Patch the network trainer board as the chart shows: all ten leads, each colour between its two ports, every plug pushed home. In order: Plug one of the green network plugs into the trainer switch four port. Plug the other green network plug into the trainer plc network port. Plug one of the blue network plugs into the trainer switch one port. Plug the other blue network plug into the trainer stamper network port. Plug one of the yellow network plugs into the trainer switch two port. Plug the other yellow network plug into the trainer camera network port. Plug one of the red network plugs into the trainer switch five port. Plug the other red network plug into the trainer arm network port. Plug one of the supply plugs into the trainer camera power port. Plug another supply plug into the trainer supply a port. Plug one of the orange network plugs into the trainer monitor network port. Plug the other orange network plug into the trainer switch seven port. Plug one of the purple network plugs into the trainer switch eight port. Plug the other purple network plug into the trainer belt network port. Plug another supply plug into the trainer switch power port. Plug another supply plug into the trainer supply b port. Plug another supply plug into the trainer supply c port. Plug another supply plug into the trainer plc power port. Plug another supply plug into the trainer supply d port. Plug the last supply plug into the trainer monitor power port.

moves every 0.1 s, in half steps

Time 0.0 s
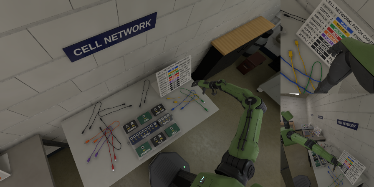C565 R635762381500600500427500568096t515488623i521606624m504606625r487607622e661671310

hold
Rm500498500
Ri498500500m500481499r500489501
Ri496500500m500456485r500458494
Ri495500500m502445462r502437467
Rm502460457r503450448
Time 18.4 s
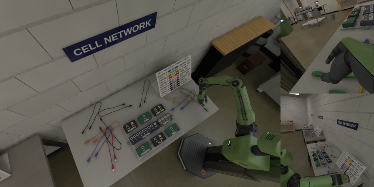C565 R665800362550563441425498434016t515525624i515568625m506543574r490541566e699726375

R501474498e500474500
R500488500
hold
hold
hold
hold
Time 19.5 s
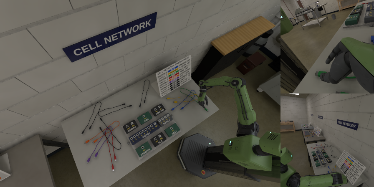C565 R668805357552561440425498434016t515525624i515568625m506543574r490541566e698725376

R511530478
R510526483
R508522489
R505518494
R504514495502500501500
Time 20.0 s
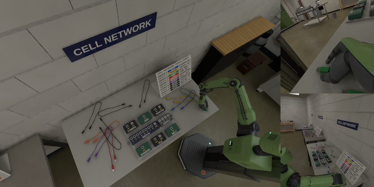C565 R670812353552560440425499434016t515525624i515568625m506543574r490541566e697728377

R501508498
hold
hold
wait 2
R500502500
hold
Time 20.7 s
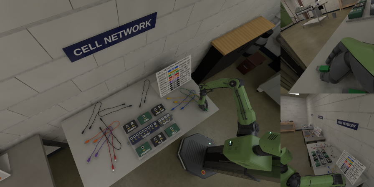C565 R671813353552561440425499434016t516525624i515568625m506543574r490541566e697728377

hold
hold
R500502497500500500500t499505500i500496500
hold
R500502500i500496500
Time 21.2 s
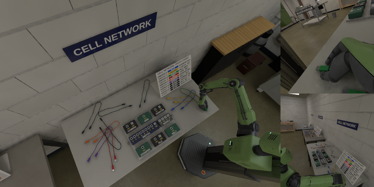C565 R670813352552561441425499433011t516529624i515566625m506543574r490541566e697728377

Rt499504500i500496500
Rt498504500i500496500
Rt498504500i500495500
Rt498505500i500495500
Rt498505500i500495500
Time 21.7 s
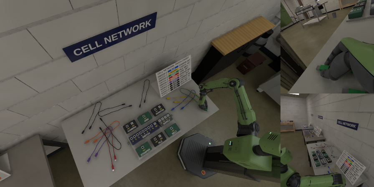C565 R671813352552561441425499433004t517533625i516561626m506543574r490541566e697728377

Rt498502500i500498500
Rt499509497i501491497m500500499r500500499
Rt500516495i503485495m500500497r500500497
Rt500520493i503481493
Rm500500497r500500497
Rm500500497r500500497
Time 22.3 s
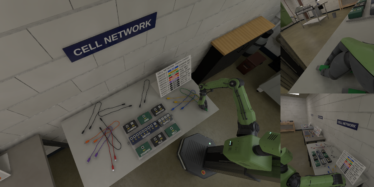C565 R671813352552561441425499434002t517534625i516559626m506544571r490541563e697728377

Rm500500497
Rm500500497r500500497
hold
R500498500m500500497r500501497
R500486500e502486501
R500470500t501516494i503484494m500500497r500501497e500468500
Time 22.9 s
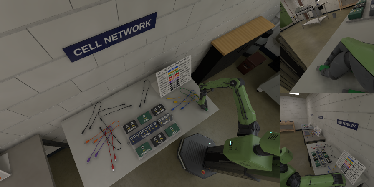C565 R670811353552561440425499434002t516535625i516559626m506544566r490542558e697727377

R501454498t501511497i502489497m500500497r500501498e502458501
R501446498t500509497i501491497m500501498e503454500
R501448498e503454500
R501454498e500456500
R501456498t501510497e500456500
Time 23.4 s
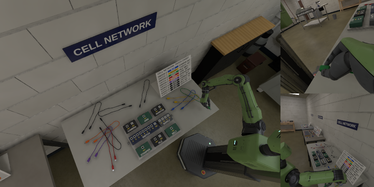C565 R670798352552561440425498434003t516534625i516559626m507545563r490542556e697715377

R501462498e500458500
R501474498e497468500
Re500486500
hold
hold
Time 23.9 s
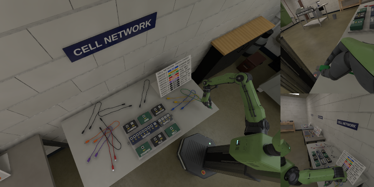C565 R671793352552561440425499434003t516534625i516559626m507545563r490542556e697709377

hold
hold
hold
hold
hold
R492492504502510501500t502512497i502489497
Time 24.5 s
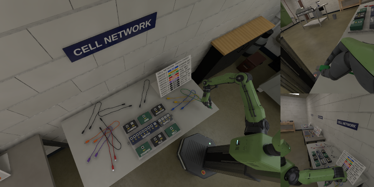C565 R670793352552561440425499434003t516534625i516559626m507545563r490542556e697709377

R485484507503518502500t502516495i502485495
R479476509504526505500i503484494
R472470512503532507500
R465464514499536509500m500500499r500501500
R461460516496538509500
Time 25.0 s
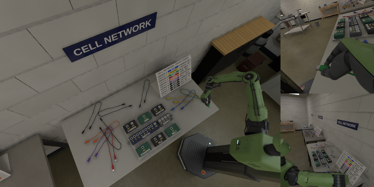C565 R662785355529565429409495458002t516535625i516559626m507545563r490543556e711708377

R459452520491538509500t502517494i502483494
R458446524489536509500t502520493i503480492
R459436530486534512500t503523491i504477490
R458428534485532514500t503526489i505474488
R460420538482530514500t503529487i505471486
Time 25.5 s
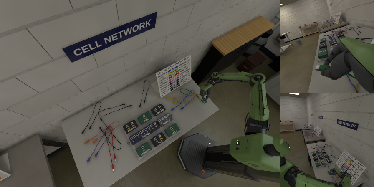C565 R649768363498557418402482490002t517535624i517559626m507545563r490543556e728714376

R464412540479528515500t504531486i505469484
R466408540479528515500
R469406537478526516500
R469406532478524516500t503531486
R469404529481524516500
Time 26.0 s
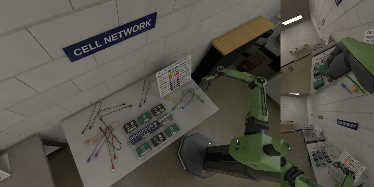C565 R639742373470539413407469518001t517535625i516559626m507545562r490543556e736723374

R470402528483522517500
R475402524483520517500
R480400520483518517500
R483398517484516518500
R486396512489516519500
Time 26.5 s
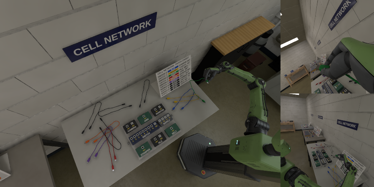C565 R633713379451520415417459538001t517535625i516559626m507545562r490543556e737727374

R491394509489514519500
R499394504492512519500
R506396502494512518500
R510404500498512516500
R512414497499510514500
